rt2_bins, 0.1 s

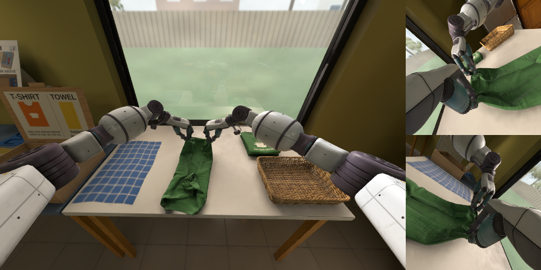R 888 -43 92, 18 18 -97, 28 93 23, 0, tips 20 46 154, 32 61 155, 6 63 155. L 906 98 90, 13 -21 -97, -6 97 -22, 0, tips 19 -46 154, 26 -64 155, 6 -60 153. Base. Head 0 35. Camera 234 0 582, 82 0 -57, 0 -100 0

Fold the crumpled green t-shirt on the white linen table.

0 115 130 134 129 122 126 255 128 128 128 128 128 128 128 128 128 116 131 134 125 123 127 255 128 128 128 128 128 128 128 128 128 128 128 128 128 128
